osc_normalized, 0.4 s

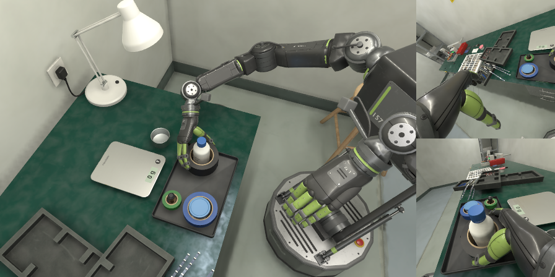R 541 -278 61, -26 67 -69, 93 37 1, 96, tips 14 -9 123, 21 114 119, 4 112 123, -13 108 121, -28 107 101. L 458 78 360, 0 0 -100, -100 0 0, 96, tips 15 12 123, 21 -106 124, 4 -106 125, -13 -107 122, -28 -104 102. Camera 780 202 955, -27 -49 -83, -90 44 3

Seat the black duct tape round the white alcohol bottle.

[0.007, 0.009, -0.070, 0.000, 0.000, 0.000, -0.93, 0.000, 0.000, 0.000, 0.000, 0.000, 0.000, 0.000, 0.000, 0.000, 0.000, 0.000, 0.000, 0.000, 0.000, 0.000, 0.000, 0.000, 0.000, 0.000, 0.000, 0.000, -1.00, 0.000, 0.000, 0.000, 0.000, 0.000, 0.000, 0.000, 0.000, 0.000, 0.000, 0.000, 0.000, 0.000, 0.000, 0.000]
